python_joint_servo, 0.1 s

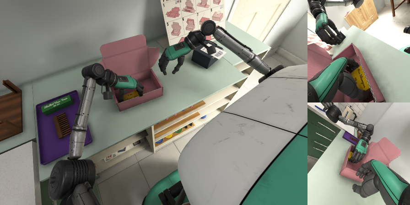R joints 65 52 -41 99 100 -75 -34, 524 -157 1003, 5 17 -98, 32 93 17, 26, tips 15 26 124, 21 68 125, 4 68 126, -12 68 122, -27 70 110. L joints 69 23 -47 77 86 -88 -53, 542 36 924, 0 -1 -100, 10 99 0, 71, tips 15 0 125, 21 -86 125, 4 -86 125, -13 -86 121, -27 -83 110. Torso joints 226. Base. Camera 144 133 1464, 49 -26 -83, -50 -86 -3
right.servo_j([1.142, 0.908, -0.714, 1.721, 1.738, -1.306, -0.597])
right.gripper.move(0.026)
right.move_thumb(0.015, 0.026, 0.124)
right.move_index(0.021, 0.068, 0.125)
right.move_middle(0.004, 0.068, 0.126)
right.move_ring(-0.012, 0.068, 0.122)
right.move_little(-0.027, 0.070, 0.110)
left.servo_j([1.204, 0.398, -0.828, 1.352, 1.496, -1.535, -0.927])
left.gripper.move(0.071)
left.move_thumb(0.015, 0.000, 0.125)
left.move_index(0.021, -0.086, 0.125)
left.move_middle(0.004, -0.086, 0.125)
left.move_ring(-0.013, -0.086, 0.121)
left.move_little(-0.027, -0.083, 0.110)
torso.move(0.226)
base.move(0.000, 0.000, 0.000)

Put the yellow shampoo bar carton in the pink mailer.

right.servo_j([1.141, 0.909, -0.714, 1.721, 1.738, -1.306, -0.597])
right.move_index(0.021, 0.067, 0.126)
left.gripper.move(0.073)
left.move_index(0.021, -0.088, 0.125)
left.move_middle(0.004, -0.088, 0.125)
left.move_ring(-0.013, -0.087, 0.121)
left.move_little(-0.027, -0.085, 0.110)
